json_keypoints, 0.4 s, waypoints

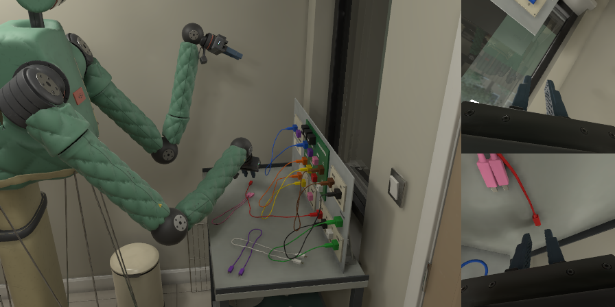R 740 259 56, 23 49 -84, -90 43 0, 23. L 715 420 530, 88 2 -47, -20 92 -34, 24. Base. Camera 501 -1434 983, 8 90 -44, 99 -10 -2
{"right": {"points": [711.4, 199.7, 156.8, 759.2, 249.7, 56.3, 719.9, 268.2, 56.2]}, "left": {"points": [609.3, 417.5, 586.8, 710.5, 440.3, 522.5, 719.5, 399.5, 537.6]}, "base": [0.0, 0.0, 0.000]}

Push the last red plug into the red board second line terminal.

{"right": {"points": [717.1, 208.7, 117.5, 763.6, 259.5, 16.9, 723.9, 277.1, 16.8]}, "left": {"points": [609.2, 417.8, 586.8, 710.4, 440.6, 522.5, 719.4, 399.8, 537.6]}, "base": [0.0, -0.1, 0.000]}
